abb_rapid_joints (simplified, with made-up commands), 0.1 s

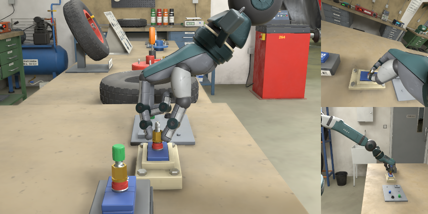R joints 18 14 109 15 33, 619 -149 63, 25 26 -93, 72 -69 0, 3, tips 15 33 124, 16 59 125, 6 44 64. Torso joints 486. Camera 787 335 240, -32 -91 -26, -94 34 -1
MoveAbsJ [18.0,13.9,108.7,15.5,33.2], v10, fine, tool0;
g_MoveTo 3.3;
Set_thumb [14.9,33.1,124.2];
Set_index [15.7,58.7,125.5];
Set_middle [6.3,44.1,64.5];
Set_torso [486.3];

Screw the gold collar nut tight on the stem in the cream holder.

MoveAbsJ [17.2,15.7,103.8,21.7,17.1], v300, fine, tool0;
g_MoveTo 7.6;
Set_thumb [14.8,30.7,124.1];
Set_index [15.8,61.5,125.5];
Set_middle [6.3,44.1,64.7];
